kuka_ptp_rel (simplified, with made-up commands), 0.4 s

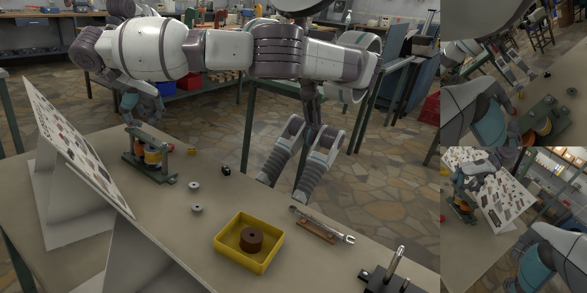R joints 10 79 47 115 92 -79 -1, 573 -532 203, 0 0 -100, 94 35 0, 44, tips 21 26 153, 30 90 155, 6 90 154. L joints 135 -1 -103 62 137 -107 -124, 685 -164 139, 0 1 -100, 99 -15 0, 5, tips 25 -40 133, 26 -76 135, 9 -55 93. Torso joints 350. Base. Camera 1152 532 514, -67 -57 -47, -67 74 7

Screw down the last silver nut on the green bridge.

R: PTP_REL {A1 -0.14, A2 -0.15, A3 -0.12, A4 0.12, A5 -0.17, A6 0.10, A7 0.00}
L: PTP_REL {A1 -4.08, A2 -2.43, A3 6.35, A4 -4.05, A5 -2.23, A6 4.38, A7 14.53}
L: GRIP(5.6)
SET_torso({t1 2.4})
